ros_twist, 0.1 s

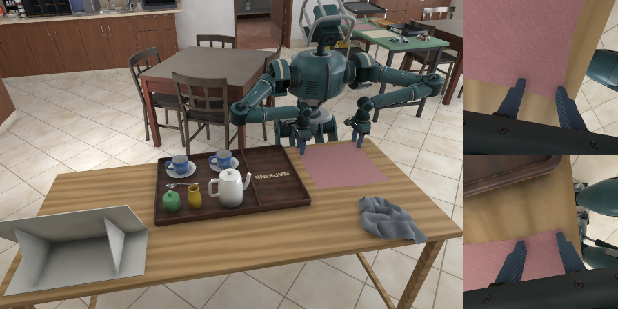R 261 -141 18, 1 0 -100, -100 -1 -1, 45. L 256 150 19, -1 -1 -100, -100 -1 1, 44. Base. Camera 1500 -610 863, -83 9 -56, 13 99 -4

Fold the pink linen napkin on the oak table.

right_twist: {linear: {x: -0.002, y: -0.005, z: -0.009}, angular: {x: 0.00, y: 0.00, z: 0.00}}
right_gripper: {position: 0.045}
left_twist: {linear: {x: -0.001, y: 0.000, z: -0.011}, angular: {x: 0.00, y: 0.00, z: 0.00}}
left_gripper: {position: 0.044}
cmd_vel: {linear: {x: 0.000, y: 0.000}, angular: {z: 0.00}}
